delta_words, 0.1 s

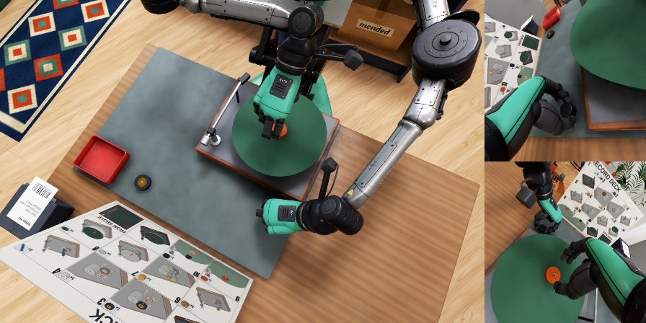R 48 585 277, 0 100 0, -47 0 -88, 45, tips 15 17 124, 24 76 126, 7 77 125, -10 40 66, -22 39 60. L 43 713 87, 0 100 0, 99 0 -13, 24, tips 15 -25 124, 24 -63 125, 6 -64 125, -10 -43 56, -22 -42 51. Base. Camera 1588, -6 95 30, 100 6 0

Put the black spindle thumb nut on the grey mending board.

R down 1 tipaway 0t500500500i500500500m500500500r500500500l500500500 L down 1 tipaway 0 close 15t500491498i499502499m500506498r500500500l500500500 B500500500
